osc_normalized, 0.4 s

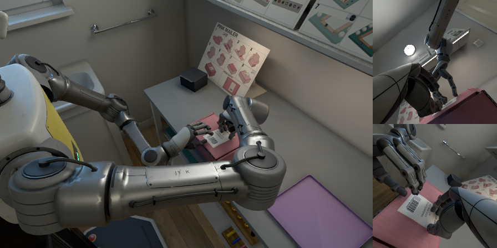R 660 -33 896, 0 3 -100, 5 100 3, 31, tips 15 28 134, 25 75 136, 7 75 135, -12 76 132. L 565 -23 923, 89 -2 -47, -47 1 -89, 30, tips 15 -27 133, 25 -73 135, 7 -73 135, -12 -73 131. Base. Camera 212 -546 1637, 32 63 -71, 86 -51 -7

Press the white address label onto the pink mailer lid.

[0.002, 0.000, -0.002, 0.000, 0.000, 0.000, 0.31, 0.002, -0.015, -0.001, 0.000, 0.000, 0.000, 0.000, 0.000, 0.000, 0.000, 0.000, 0.000, -0.071, 0.004, -0.001, 0.000, 0.000, 0.000, 0.12, 0.001, 0.019, 0.008, 0.000, -0.032, 0.000, 0.000, -0.033, 0.000, 0.000, -0.032, 0.000, 0.000, 0.000, 0.000]
